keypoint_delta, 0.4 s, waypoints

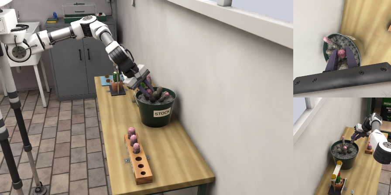R 10 514 1077, 57 81 15, -63 54 -55, 22. Camera 1455, 0 45 89, 100 0 0

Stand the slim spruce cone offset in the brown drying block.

R491456430486518468487504471
